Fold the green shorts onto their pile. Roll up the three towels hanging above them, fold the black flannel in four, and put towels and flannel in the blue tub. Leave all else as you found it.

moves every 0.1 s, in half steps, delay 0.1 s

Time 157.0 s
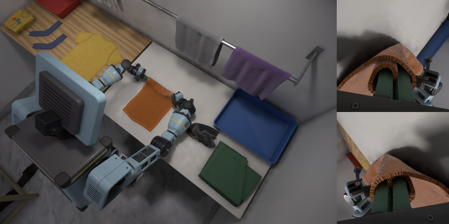C570 R489811389444550566510583445003e477771290 L455811414579550465555417506003e360771376

hold
hold
hold
R500500500500500500504 L501500502500500500504
R500500500500500500506 L501500502500500500506
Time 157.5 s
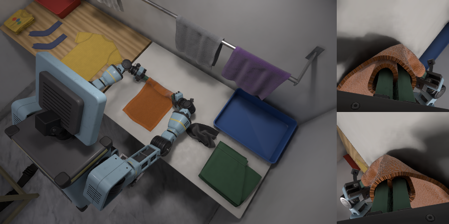C570 R489811389445551566511583445003e477770290 L455812414578552465557418505003e361770377

hold
hold
R505498496 L494496502
R510492490 L486492505
R512488486 L481490509
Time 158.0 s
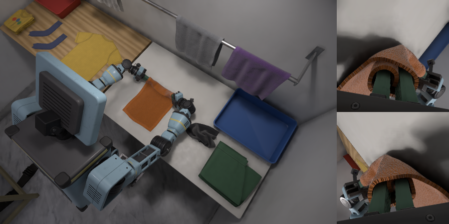C570 R490811388445551566511583445008e477771289 L455811414578552465557418505008e360770377

R513488483 L481488509
R515490484 L481488509
R517488483 L480490510
R517488483 L478488511
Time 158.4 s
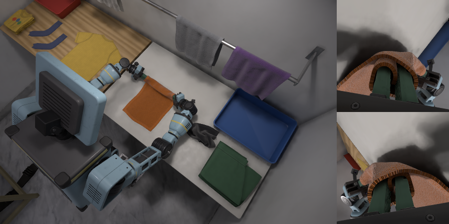C570 R492809386444551566511583445008e478772287 L452809416578551465556418505008e357771378

R515488484 L479488508
R514488485 L480488507
R512488486 L481488509
R512488486 L483488507
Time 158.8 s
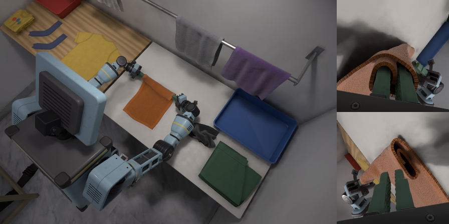C570 R495806382445551566511583445009e480772284 L447806418578552465557418505009e353772379

R514488485 L483488507
R514488485 L481488509
R512488486 L481488509
R509492489 L486492505
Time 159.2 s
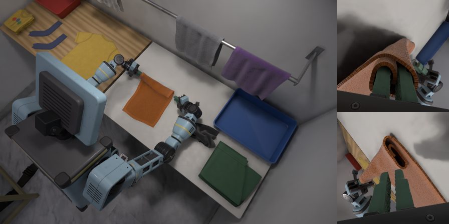C570 R498804379445551566511583445009e482773281 L443804419578552465557418505009e350772380

hold
hold
hold
hold
hold
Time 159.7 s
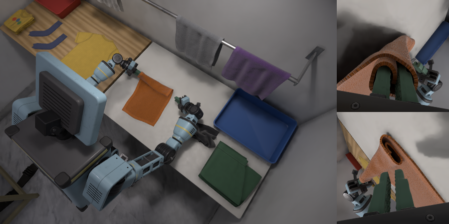C570 R499803377444551566511583445009e483773280 L442803420578552465557418505009e349773380

R500498503
hold
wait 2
R500496500 L501496502
Re504514495 Le494514505
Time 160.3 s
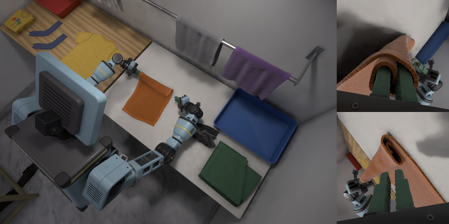C570 R499802378444551566511583445009e483773280 L442803420578552465557418505009e349773380

Re508528494 L498496501502500499500e489528505
R500500500e510538493 L498500501e488540507
Re511540495 Le493538510
R502498499e511544495 Le493542510
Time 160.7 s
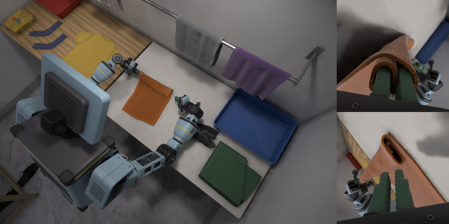C570 R499802378445551566511583445009e484780279 L442802420578552465556418505009e347780382

Re510542497 L500498500e493540510
R501498502500500500500e510536500 Le495536511
R500500500e510530500 L500500500e497530510
Re507524500 Le498524507
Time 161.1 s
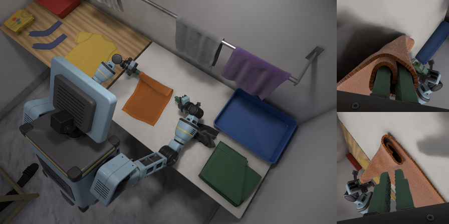C570 R499802377445552565511582444009e487788278 L442803420578552465556418505009e346788384

R500500500 L500502500
L500502500
hold
hold
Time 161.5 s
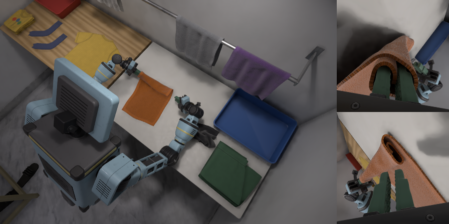C570 R499802378445551566511583445009e487789278 L442802420578551465556417505009e346789384

hold
hold
R495498504488508504508
R490492507479514508515
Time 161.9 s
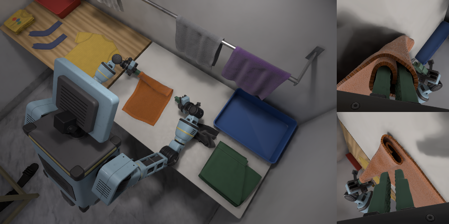C570 R499802378445553565509581442016e487789279 L442803420578551465556417505009e346789384

R489488508474516509500
R488490507474516509507
R488490507474516509500
R486488508474516509507
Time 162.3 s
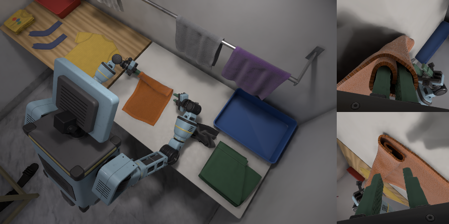C570 R496800379449561561495569427031e488787281 L442803420578551465556417505009e346789384

R486488508474516509500
R486490508474516509508
R488490507474516509500
R488488507473516510507
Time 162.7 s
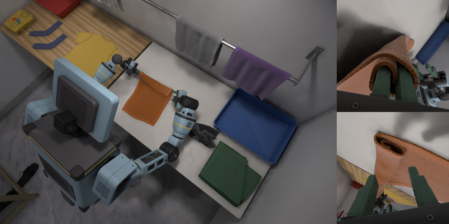C570 R493798381452568554481553417046e488784285 L442803420578551465556417505009e346789384

R488488507474516509500
R488488507474516509507
R486490505474514509500
R484490509474514509509
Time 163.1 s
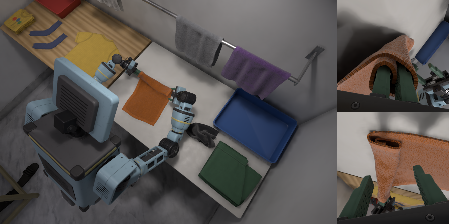C570 R490795382452575546468534412060e487780290 L442803420578552465556417505009e346789384

R476502518476516505500
R468514528480518503509
R465520533478518501500
R463520534478518501509
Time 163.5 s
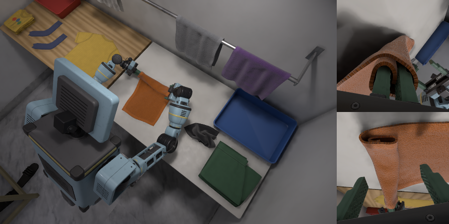C570 R485796387455579540457520412078e485778295 L442803420578552465556417505009e346789384

R463520534481518501500
R463520534481518501508
R465520533480518500500
R465522530481516501500
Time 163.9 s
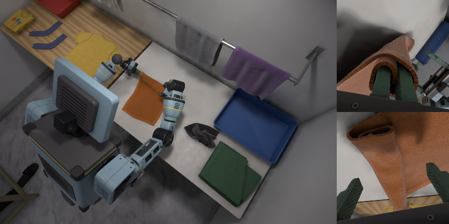C570 R478801394458585533445506417095e479774303 L442803420578552465556418505009e346789384

R477530519488510501500
R491538509
R497544502
R497544502
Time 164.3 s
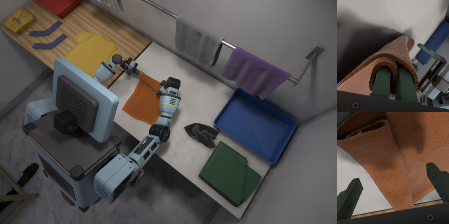C570 R474809398460587530440500420095e474773308 L442803420578552465556417505009e346789384

R497542502
R497540502
R498526501
hold
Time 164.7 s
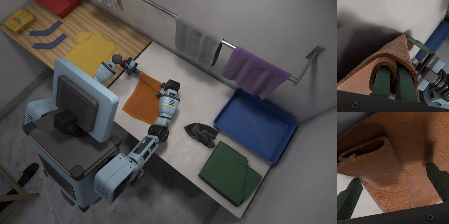C570 R473817399460587530440500420095e473774308 L442803420578552465556417505009e346789384

hold
hold
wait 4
R504502505500500500503
R508500511500500500505
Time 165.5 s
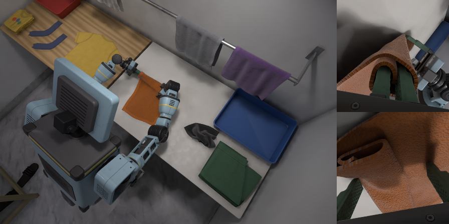C570 R473817399460587530440500420098e472774309 L442803420578551465556417505009e346789384

R511500515
R509500513498500501490
R506502508500500500500
R502504503
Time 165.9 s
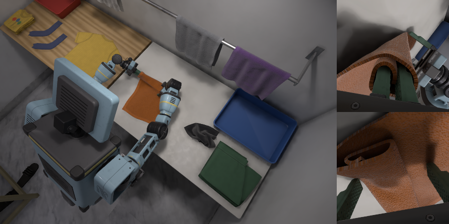C570 R475817401460586530440500420090e471769312 L442803420578552465556417505009e346789384

hold
hold
R500504500500500500490
hold
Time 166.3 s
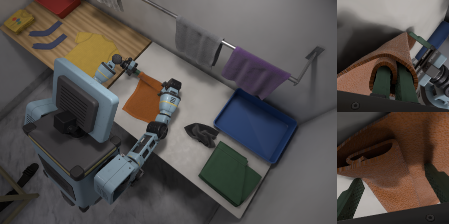C570 R475817402460587530440501420080e471769312 L442803420578551465556417505009e346789384

R499502498498500501497
hold
hold
R499502498500500500490
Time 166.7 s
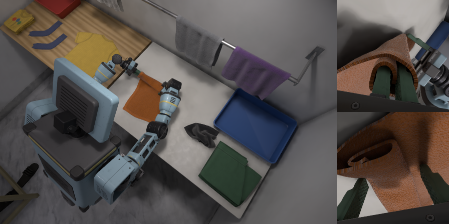C570 R475817402460586530440500420077e471769312 L442803420578551465556417505009e346789384

hold
hold
R499502498
hold
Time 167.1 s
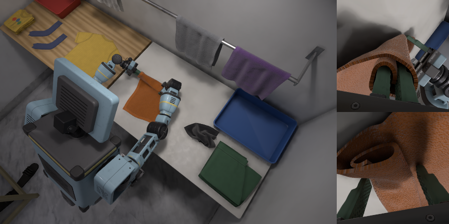C570 R475817401460586531440500420067e471770312 L442803420578551465556417505009e346789384

hold
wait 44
R500502500497500500490
R499502498497500500490
R499502498500500500490
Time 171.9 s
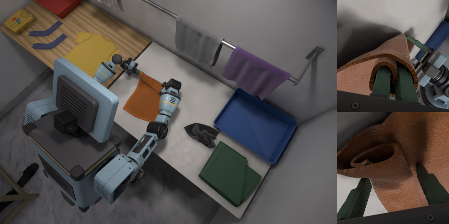C570 R475817401460587530440500420060e471769312 L442803420578551465556417505009e346789384

R499502498500500500497
hold
R500502500
R500502500500500500490
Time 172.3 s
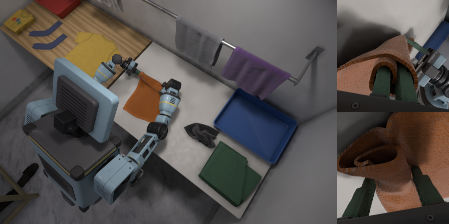C570 R475817401460587530440500420054e471770312 L442803420578551465556417505009e346789384

hold
R499502498500500500497
hold
hold
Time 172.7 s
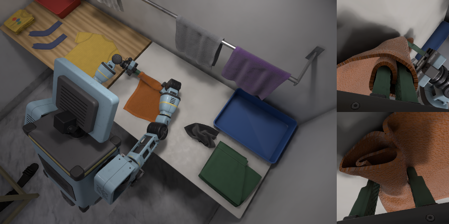C570 R475817401460587530440501420041e471770311 L442803420578551465556417505009e346789384

hold
R500502500498500501490
R499502498
hold
hold
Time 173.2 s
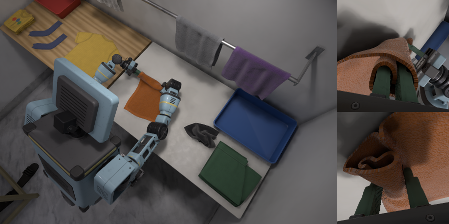C570 R475817401460587530440500420032e471770311 L442803420578551465556417505009e346789384

hold
R500502500500500500490
R499502498500500500490
R499502498500500500497
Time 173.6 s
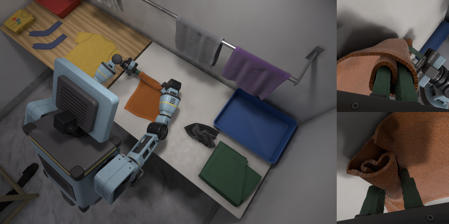C570 R475817401460587530440500420023e471770311 L442803420578551465556417505009e346789384

hold
hold
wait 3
L494498502
L486498505
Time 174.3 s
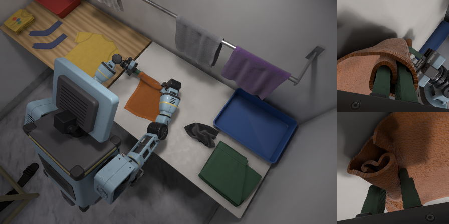C570 R475817401460587530440500420021e472771311 L442803420578551465556417505009e346789384

L483496507
L483496507
L486496508
L486496508
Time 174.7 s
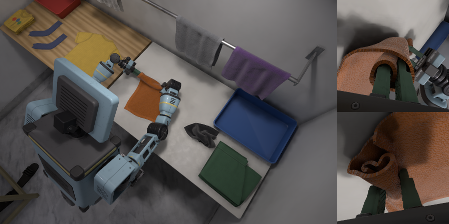C570 R475817401460587530440500420021e472771311 L438802422578551465556417505009e344789385

L483496507
L483496507
L483496507
L483494507
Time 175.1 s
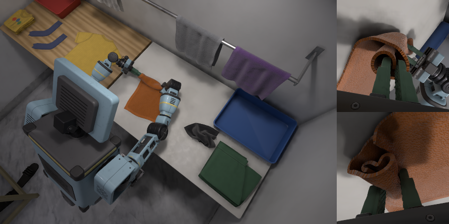C570 R475817401460587530440500420021e472771311 L435801423578551465556417505009e342789385

L481494509
L481492509
L483492507
L483494507
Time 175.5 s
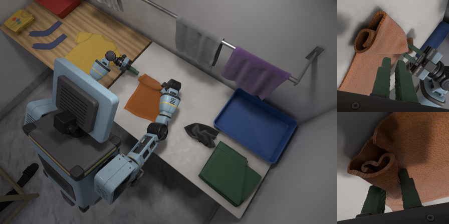C570 R475817401460587530440500420021e472771311 L431799425578551465556417505009e339788386

L481494509
L483494507
L491496504
hold
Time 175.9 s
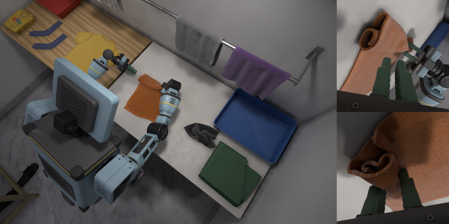C570 R475817401460587530440500420021e472771311 L427798427578552465556417505009e337788387

L500500500
hold
R500502500500500500508 L500500500498498501505
L506498498491494509500
R500502500500502500508 L509494496486490515506
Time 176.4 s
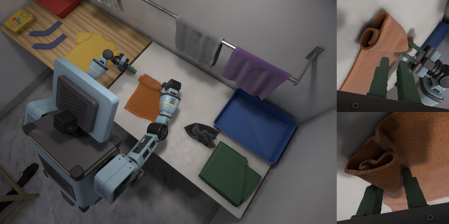C570 R475817400460587530440500420029e472771311 L427798427578552466557418506014e337788387

L512492493484488519500
R498502501500500500508 L512492493484486522505
L512492493484486522500
R498502501500500500509 L512492493483488520505
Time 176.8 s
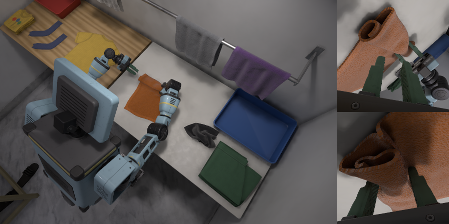C570 R475817400460587530440500420045e472771311 L429796425573559466567429521025e339786388

L512492493483488520500
R499502498500500500508 L511492495484488519505
L511494495484488519500
R500502500498500501509 L512492493483486520505
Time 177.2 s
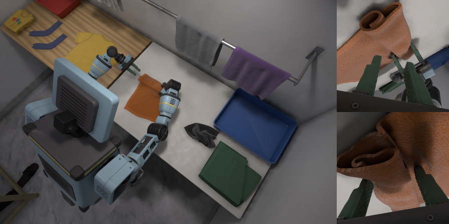C570 R475817400460587531440501420061e472772310 L432795424567565465574443536035e343782390

L511492492484486522500
R500500500500500500500 L512494493485486521510
R499488498505500496500 L518506494489482518500
R499476496508500494505 L526516496493476518510
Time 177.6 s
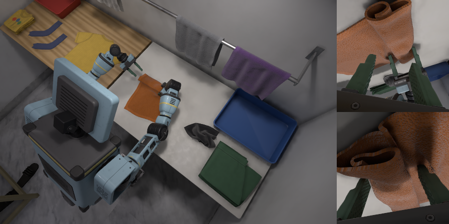C570 R475817400460587531440501420070e472772311 L435793422560571464577460550050e348779391

R500466497508500494500 L528522494497474520500
R500464497508500494500 L528522494497472520510
R500464497510500493500 L528522494497472520500
R502468496510500493505 L528524494499472518510
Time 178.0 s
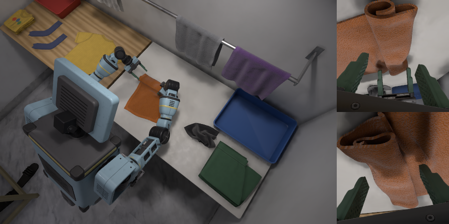C570 R475809399466586537440510421075e475776306 L441799421555579474569474568070e353779390

R502468496510500493500 L527522493499472518500
R502468496508500494500 L524522492497474517500
R500480497505500496500 L515514497498484511500
hold
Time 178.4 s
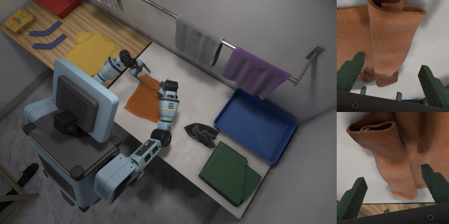C570 R475803398469585542441517421080e476778303 L446803419549585482559483579080e357779388

hold
hold
L500500500
Le489490513
Le479478525
